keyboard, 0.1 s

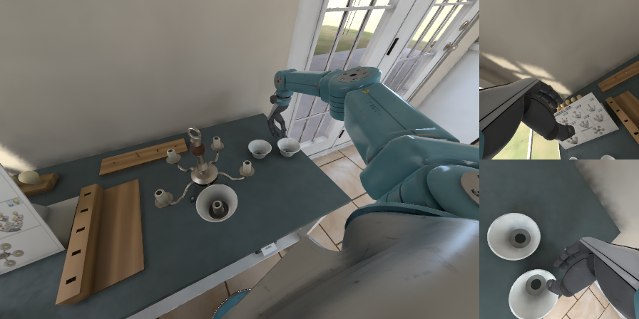R 181 446 570, 35 78 -53, -43 63 64, 30, tips 15 24 124, 21 69 125, 4 70 125. L -526 -32 66, 0 100 0, 60 0 -80, 50, tips 15 -14 125, 21 -79 125, 4 -80 126. Base. Head -37 47. Camera 517, 0 73 68, 100 0 0

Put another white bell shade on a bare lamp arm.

-
